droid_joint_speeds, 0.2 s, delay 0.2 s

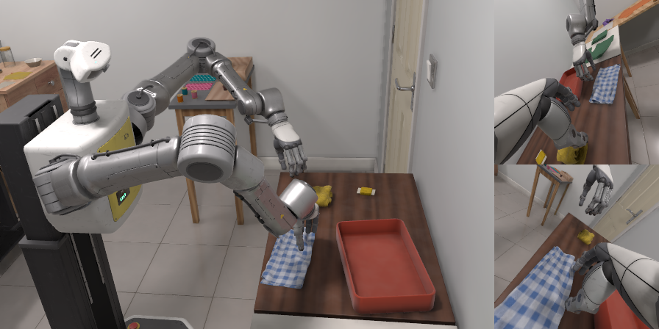R joints 109 36 -135 103 40 11 59, 601 19 858, 0 2 -100, 14 99 2, 59, tips 13 14 134, 25 89 136, 7 89 135, -11 89 132. L joints 71 92 -81 131 92 -27 -2, 547 274 932, 8 -12 -99, -56 81 -15, 55, tips 13 -16 134, 25 -86 136, 7 -87 135, -11 -87 131. Torso joints 650. Base. Camera 670 -1062 1681, -17 86 -47, 99 15 -8

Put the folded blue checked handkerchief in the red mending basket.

[-0.27, -0.02, 0.12, -0.10, -0.06, -0.06, -0.14, 0.43, 0.000, 0.000, 0.000, 0.000, 0.000, 0.000, 0.000, 0.000, 0.000, 0.000, 0.000, 0.000, 0.00, 0.00, 0.00, 0.00, 0.00, 0.00, 0.00, 0.47, 0.000, 0.000, 0.000, 0.000, 0.000, 0.000, 0.000, 0.000, 0.000, 0.000, 0.000, 0.000, 0.000, 0.000, 0.000, 0.00]
